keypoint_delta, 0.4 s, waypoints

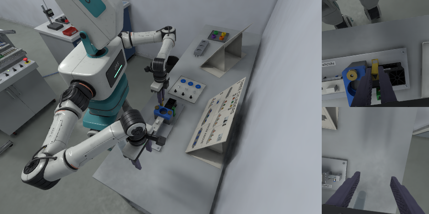R -96 664 275, 0 100 0, -47 0 -88, 72. L -27 758 672, 0 100 0, 47 0 88, 15. Base. Camera 872, -3 77 63, 100 4 0

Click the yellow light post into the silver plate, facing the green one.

R500500500500500500500500501 L500528501493499486507499512 B500500500
